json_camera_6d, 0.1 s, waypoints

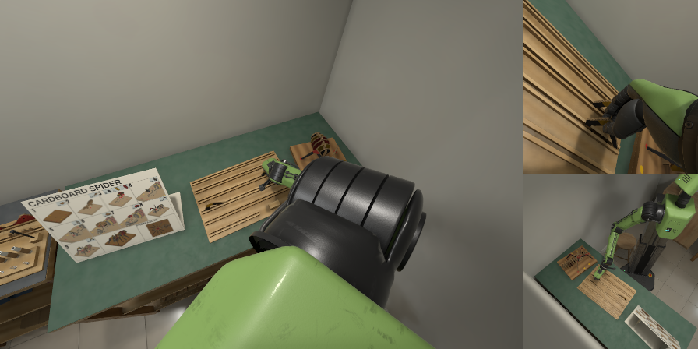R 46 7 921, 20 44 88, -43 -77 48, 1, tips 15 38 125, 24 55 125, 7 54 125, -10 42 57. Base. Head -52 58. Camera 865, 0 -53 -85
{"arm": {"position": [0.046, 0.007, 0.921], "rotation": [-0.883, 0.469, -0.038, -0.428, -0.767, 0.478], "gripper": 0.001, "thumb": [0.015, 0.038, 0.125], "index": [0.024, 0.055, 0.125], "middle": [0.007, 0.054, 0.125], "ring": [-0.010, 0.042, 0.057]}, "base": [0.000, 0.000, 0.000], "head": [-0.908, 1.011]}

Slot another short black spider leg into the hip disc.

{"arm": {"position": [0.046, 0.005, 0.917], "rotation": [-0.883, 0.469, -0.038, -0.428, -0.768, 0.477], "gripper": 0.000, "thumb": [0.016, 0.050, 0.121], "index": [0.023, 0.050, 0.123], "middle": [0.006, 0.047, 0.123], "ring": [-0.010, 0.042, 0.057]}, "base": [0.000, 0.000, 0.000], "head": [-0.906, 1.012]}
